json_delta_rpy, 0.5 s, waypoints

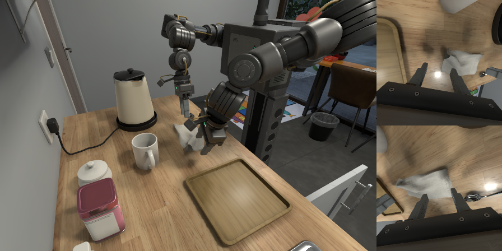R 520 142 69, 5 30 -95, -20 -93 -30, 56. L 555 343 61, 8 -40 -91, -23 -90 38, 56. Camera 821 780 463, -37 -75 -54, -89 45 -1

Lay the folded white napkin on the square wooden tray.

{"right": {"position": {"x": -24.8, "y": -66.0, "z": 16.3}, "rotation": {"roll": -1.4, "pitch": 11.4, "yaw": -30.0}, "grip": 0.41}, "left": {"position": {"x": 0.1, "y": -0.5, "z": 0.2}}}
